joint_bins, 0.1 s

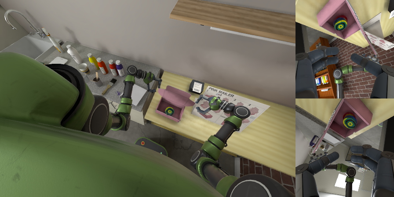R joints 18 8 99 75 -90 147, 509 -151 247, -15 72 -67, -74 -54 -40, 23, tips 0 -21 129, 12 20 130, -12 20 130. L joints 18 7 100 75 -90 148, 507 151 246, -14 -73 -67, 75 -52 40, 24, tips 0 21 129, 12 -20 130, -12 -20 131. Torso joints 780. Base. Camera 91 28 916, 41 21 -89, 45 -90 0

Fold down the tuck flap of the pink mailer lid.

126 132 118 131 135 136 47 128 128 128 128 128 128 128 128 128 125 133 118 131 135 136 49 128 128 128 128 128 128 128 128 128 128 128 128 128
